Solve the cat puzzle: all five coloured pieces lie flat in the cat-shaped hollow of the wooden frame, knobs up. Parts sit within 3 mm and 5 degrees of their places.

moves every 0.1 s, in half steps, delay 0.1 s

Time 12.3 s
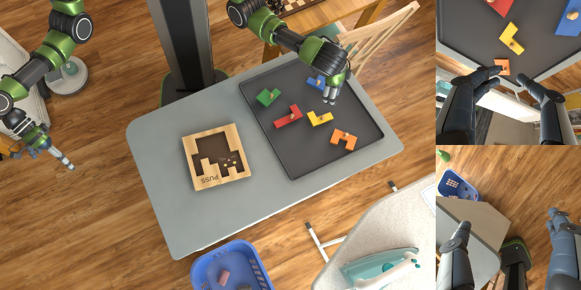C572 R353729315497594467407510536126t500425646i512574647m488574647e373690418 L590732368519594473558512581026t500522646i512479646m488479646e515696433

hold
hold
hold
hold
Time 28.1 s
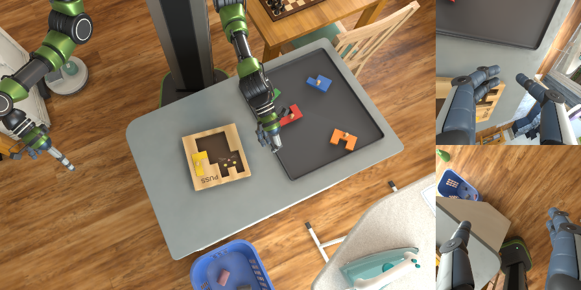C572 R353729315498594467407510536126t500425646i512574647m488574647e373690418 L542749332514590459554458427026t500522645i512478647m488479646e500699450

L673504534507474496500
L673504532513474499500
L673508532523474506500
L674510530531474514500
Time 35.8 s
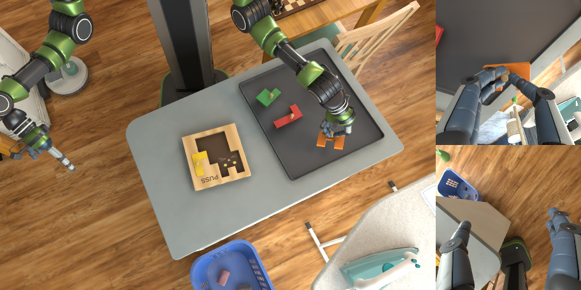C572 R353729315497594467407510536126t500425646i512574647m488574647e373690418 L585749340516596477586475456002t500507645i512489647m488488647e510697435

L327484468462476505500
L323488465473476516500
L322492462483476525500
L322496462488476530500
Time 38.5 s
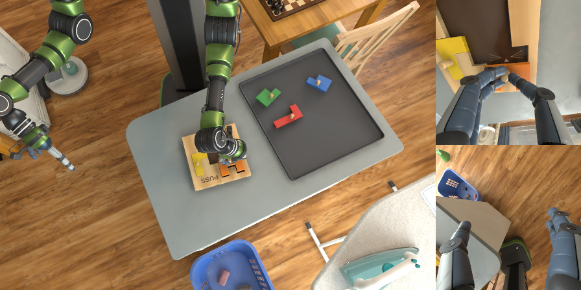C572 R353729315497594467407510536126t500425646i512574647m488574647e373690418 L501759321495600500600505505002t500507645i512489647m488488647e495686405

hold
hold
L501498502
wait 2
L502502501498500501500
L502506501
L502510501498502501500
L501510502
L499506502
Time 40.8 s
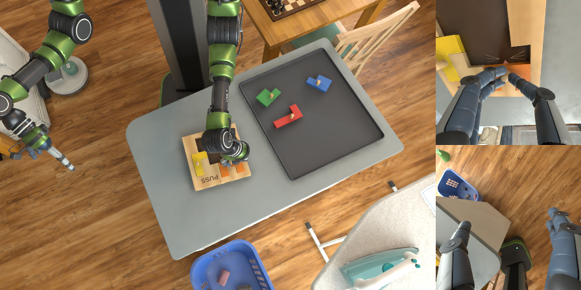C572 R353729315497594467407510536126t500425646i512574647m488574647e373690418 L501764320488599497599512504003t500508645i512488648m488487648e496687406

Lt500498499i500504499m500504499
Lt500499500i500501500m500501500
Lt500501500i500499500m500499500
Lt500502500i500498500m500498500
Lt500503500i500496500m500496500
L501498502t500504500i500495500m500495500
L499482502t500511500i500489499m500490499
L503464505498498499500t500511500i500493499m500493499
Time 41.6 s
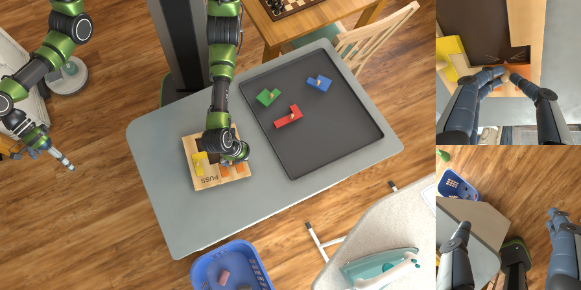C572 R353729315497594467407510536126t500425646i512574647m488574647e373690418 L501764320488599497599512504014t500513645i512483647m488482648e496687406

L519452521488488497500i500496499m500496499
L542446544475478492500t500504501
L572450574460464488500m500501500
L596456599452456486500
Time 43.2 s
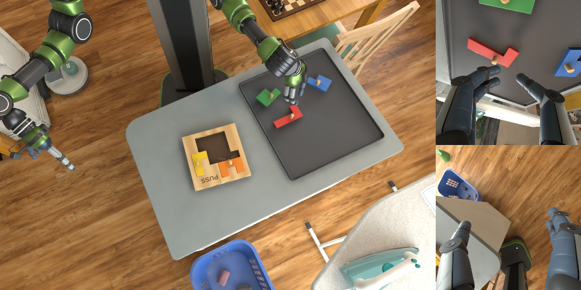C572 R353729315498594467407510536126t500425646i512574647m488574647e373690418 L568751384520595477560507579026t500522646i512479646m488479647e498699454

L619522605524460535500
L606524593522466537500
L584526575515474531500
L564524558510480523500
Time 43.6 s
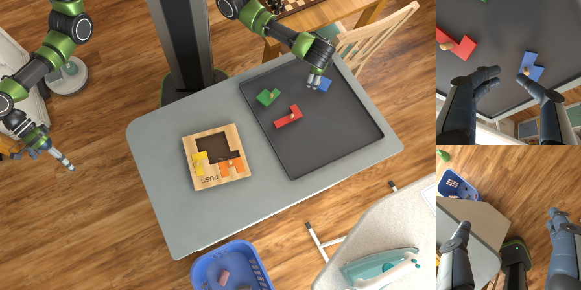C572 R353729315497594467407510536126t500425646i512574647m488574647e373690418 L586755400503599490542508591026t500522646i512479646m488479647e509698444

L539518539507486514500
L525512525
L513508514
L504504507502498501500
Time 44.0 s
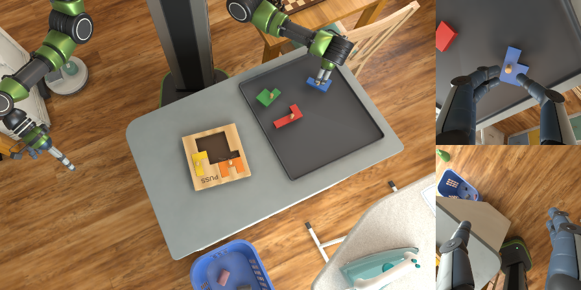C572 R353729315497594467407510536126t500425646i512574647m488574647e373690418 L591758405497600493536508593026t500522646i512479646m488479647e515697441

hold
hold
hold
hold
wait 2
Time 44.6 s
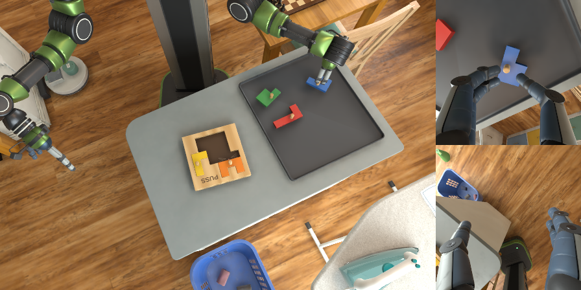C572 R353729315497594467407510536126t500425646i512574647m488574647e373690418 L591758405497600494535507593026t500522646i512479646m488479647e515697441

L498500499
hold
hold
L499498502
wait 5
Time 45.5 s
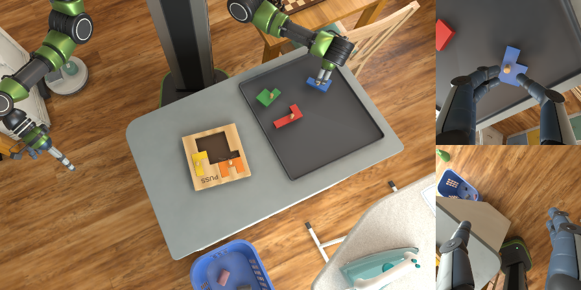C572 R353729315497594467407510536126t500425646i512574647m488574647e373690418 L591758405497600494535507593026t500522646i512479646m488479647e515697441

L500514500
L502528501
L502538501
L501538502
L501530502499500498500
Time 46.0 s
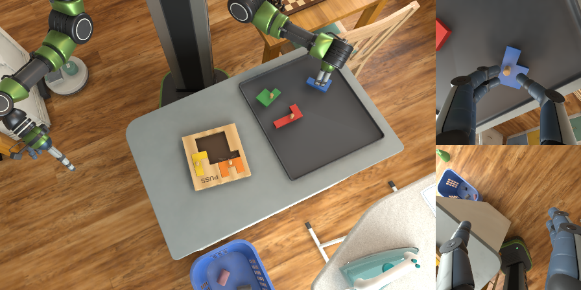C572 R353729315497594467407510536126t500425646i512574647m488574647e373690418 L591763405497600494535507593026t500522646i512479646m488479647e516697440

L499520502
L499510502
hold
hold
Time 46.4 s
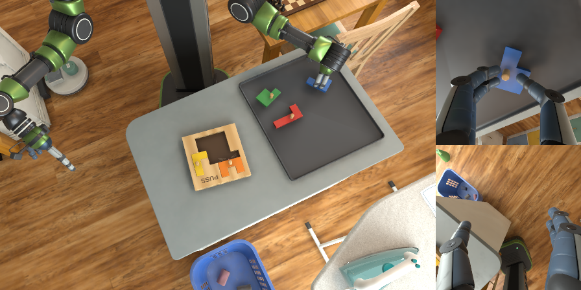C572 R353729315497594467407510536126t500425646i512574647m488574647e373690418 L591766405498600493535507593026t500522646i512479646m488479647e516697440

hold
Lt500498501i500502501m500502501
Lt500496501
Lt500496500
Lt500495499i500502500m500502500
Lt500494499i500502501m500503500
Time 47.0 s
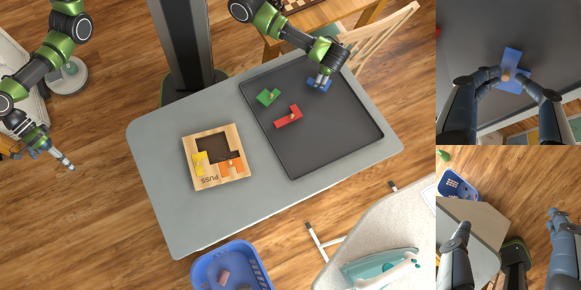C572 R353729315497594467407510536126t500425646i512574647m488574647e373690418 L591767405498600493535507593020t500518646i512481647m488481648e516697440

Li500502500m500503500
Lt500495499i500503500m500503500
Lt500495499i500503500m500503500
Lt500495499i500503500m500504500
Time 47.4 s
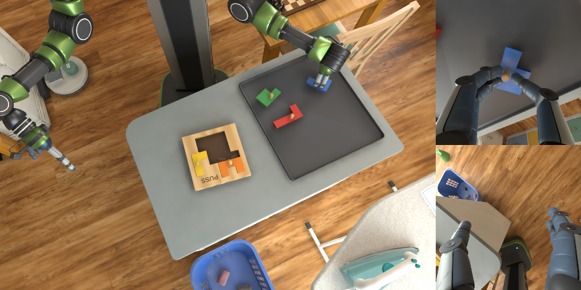C572 R353729315497594467407510536126t500425646i512574647m488574647e373690418 L591766405498600493535507593011t500512645i512483648m488484648e516697440

Lt500495499i500503500
Lt500495498i500504499m500504499
Lt500495498i500504499m500504499
Lt500494498i500504499m500505498
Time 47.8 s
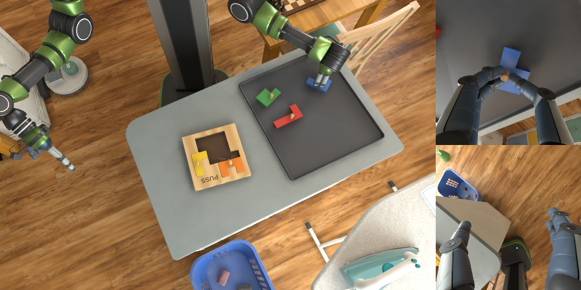C572 R353729315497594467407510536126t500425646i512574647m488574647e373690418 L591767405498600493535507593004t500508644i512485648m488487647e516697440

Li500504499m500505498
L499492502m500505498
L499482502t500495498
L499466502t500494498i500505499
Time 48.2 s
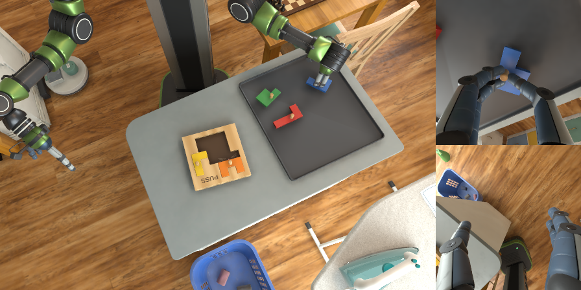C572 R353729315497594467407510536126t500425646i512574647m488574647e373690418 L591766405498600493535507593002t500506644i512485648m488488647e516697441

L499452502i500506498
L499444502
L498448501
L498462501
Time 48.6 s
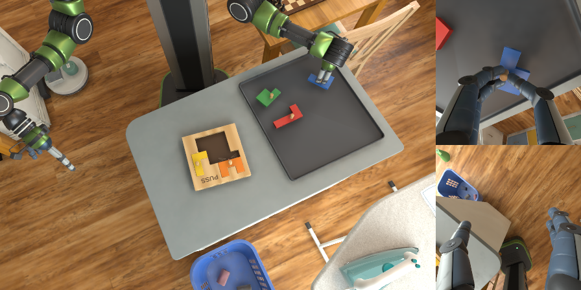C572 R353729315497594467407510536126t500425646i512574647m488574647e373690418 L591758405498600493535507593002t500506644i512485648m488488647e515697441

hold
L499490502
hold
hold
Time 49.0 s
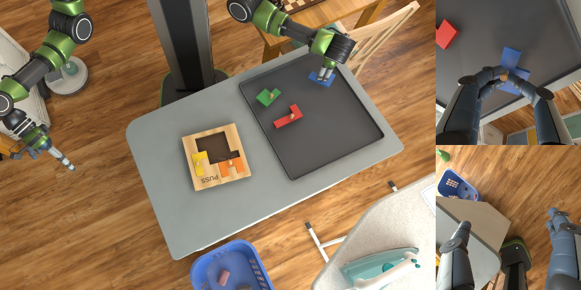C572 R353729315497594467407510536126t500425646i512574647m488574647e373690418 L591755405498600493535507593002t500506644i512485648m488488647e515697441

hold
L479490493499508498500
L456482480498518493500
L423474464494532482500
L397470451491544473500
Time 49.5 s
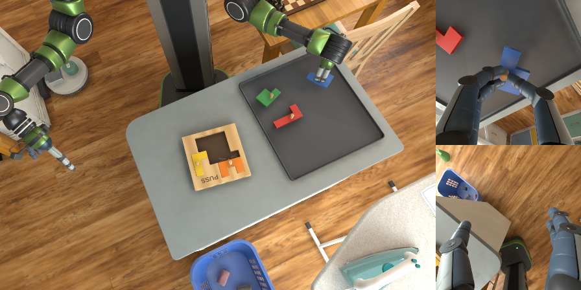C572 R353729315497594467407510536126t500425646i512574647m488574647e373690418 L586753402501600492543507590002t500506644i512485648m488488647e510698444

L375470441486554465500
L362472435485564463500
L356478432482570464500
L355482430483574469500
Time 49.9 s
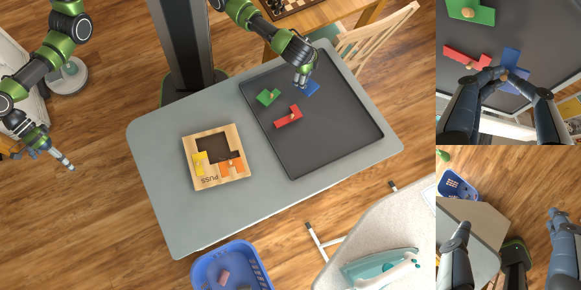C572 R353729315497594467407510536126t500425646i512574647m488574647e373690418 L565748391517597483571500570002t500506644i512485648m488488647e494698459

L355486430487576478500
L356488428492578483500
L356492426497580489500
L356494426498582491500
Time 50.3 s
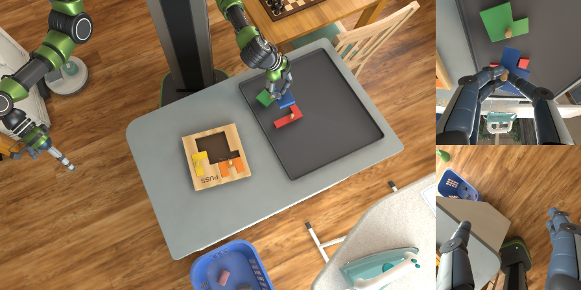C572 R353729315497594467407510536126t500425646i512574647m488574647e373690418 L541746378518594470594493534002t500506644i512485648m488488647e494696473

L357496424500584492500
L356500426500586492500
L356502426503586490500
L358504426505586489500
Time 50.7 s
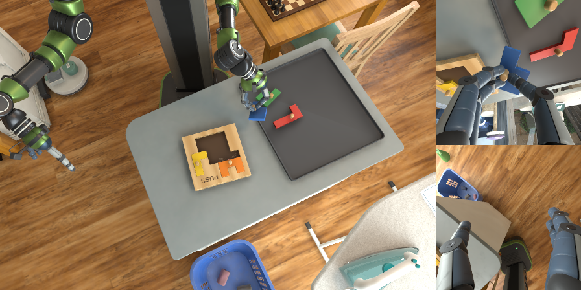C572 R353729315497594467407510536126t500425646i512574647m488574647e373690418 L518746365508593465598487488002t500506644i512485648m488488647e501696473

L360506427513586491500
L362510425523586491500
L368514427537586493500
L378520429545584493500
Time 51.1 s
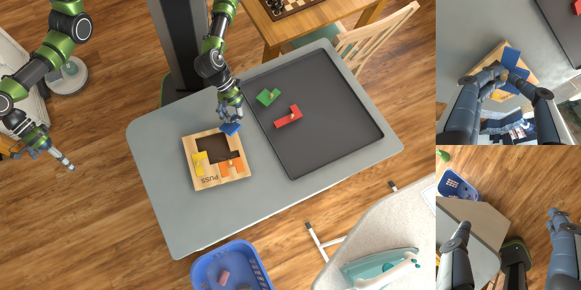C572 R353729315497594467407510536126t500425646i512574647m488574647e373690418 L495748353499597475580486442002t500506644i512485648m488488647e502698462

L394524438547578494500
L415530447545568495500
L443536467532550498500
L470542482516530500500
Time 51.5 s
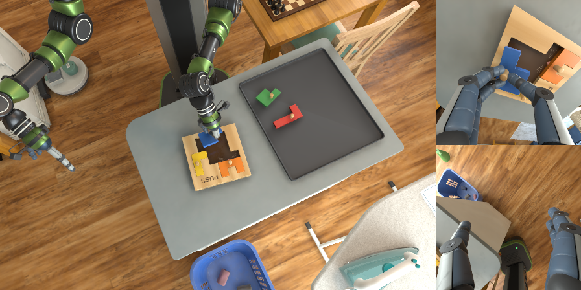C572 R353729315497594467407510536126t500425646i512574647m488574647e373690418 L480753344497600501551502414002t500506644i512485648m488488647e497698442

L489538495506514502500
L498530499
L499516502
hold
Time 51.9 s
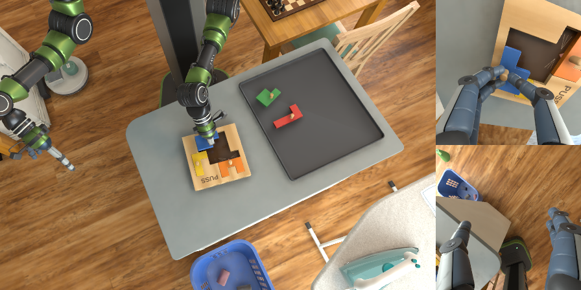C572 R353729315497594467407510536126t500425646i512574647m488574647e373690418 L478759344497600504545505411002t500506644i512485648m488488647e496698440

hold
hold
hold
hold
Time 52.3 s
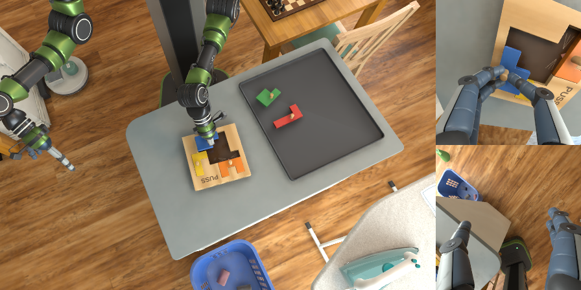C572 R353729315497594467407510536126t500425646i512574647m488574647e373690418 L478759344497600504546505411002t500506644i512485648m488488647e496698440

hold
hold
L503498503
hold
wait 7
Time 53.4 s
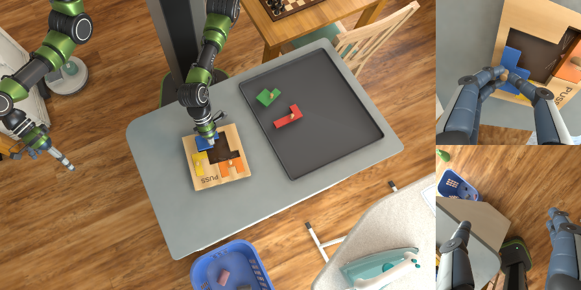C572 R353729315497594467407510536126t500425646i512574647m488574647e373690418 L478759344497600504546505411002t500506644i512485648m488488647e496698440

L502506501
L499512502
L499516502502500501500
L499514502
L501510502
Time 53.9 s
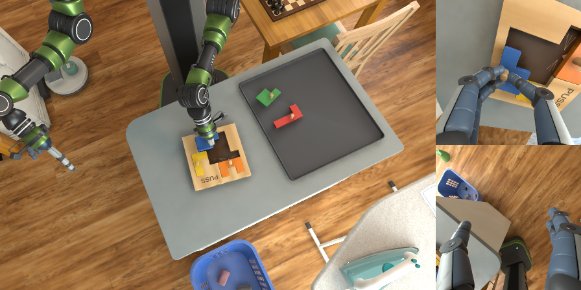C572 R353729315497594467407510536126t500425646i512574647m488574647e373690418 L478761344497600504546505411002t500506644i512485648m488488647e496698440

L501506504
L501502504502500501500
L501502502506500502500
L502502501508500502500
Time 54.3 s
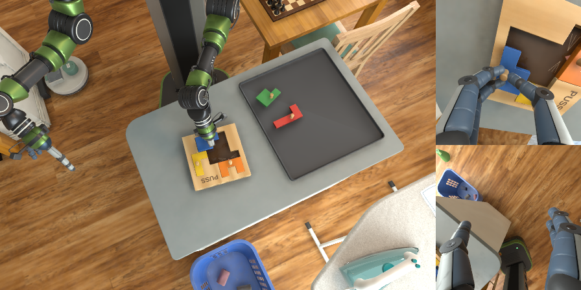C572 R353729315497594467407510536126t500425646i512574647m488574647e373690418 L478762344497600505546506411002t500506644i512485648m488488647e496698439

L502506499510500503500
L502510499
L501512498
hold
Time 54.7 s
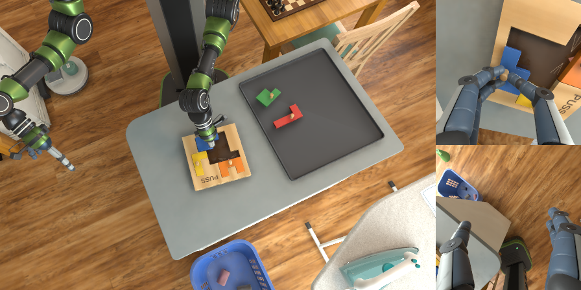C572 R353729315497594467407510536126t500425646i512574647m488574647e373690418 L478763344495599510545511412002t500506644i512485648m488488647e496698437

hold
hold
hold
hold
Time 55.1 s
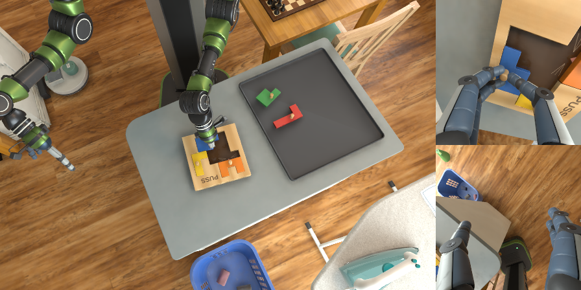C572 R353729315498594467407510536126t500425646i512574647m488574647e373690418 L478764343495599510545511412004t500507645i512485648m488488647e495697436

Lt500499500i500503499m500501500
Lt500501500i500501500m500501500
Lt500502500i500499500m500498500
Lt500503500i500497500m500497500
Lt500504500i500496500m500496500
L499498502t500510500i500492499m500491500
L499484502t500512501i500492499m500490500
L504466501496500501500i500497499m500495500
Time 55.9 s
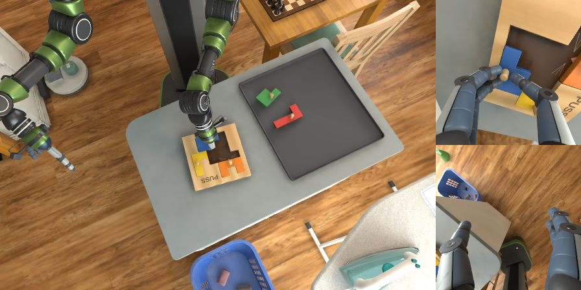C572 R353729315497594467407510536126t500425646i512574647m488574647e373690418 L478764343495599510545511412019t500516645i512478647m488481647e495698436

L516450494479496501500t500506501i500501500
L535442484460492502500t500503500
L562444468436486500500i500502500
L587452458422484498500
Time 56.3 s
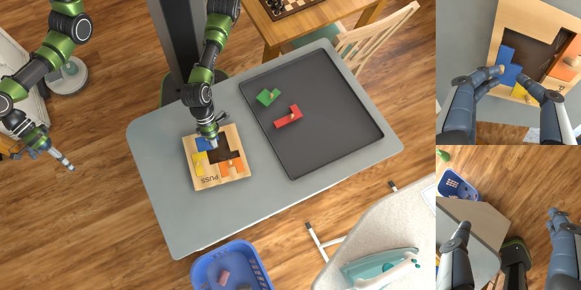C572 R353729315498594467407510536126t500425646i512574647m488574647e373690418 L482755340495600492549495413026t500522645i512479647m488479647e498699444

L618462466431484495500
L638472484449484491500
L651482516471482491500
L653492548488482489500
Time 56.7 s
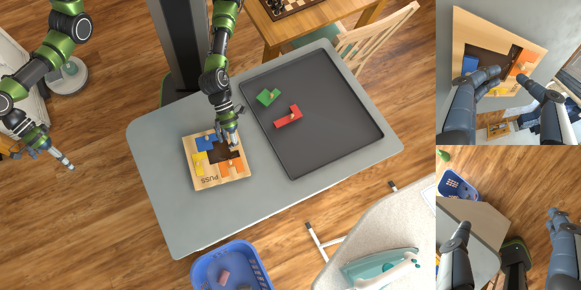C572 R353729315498594467407510536126t500425646i512574647m488574647e373690418 L503750336501592461556467424026t500522645i512479647m488479647e500699457

L644498581501484490500
L632502604507484489500
L615504623516486494500
L600508633527486499500
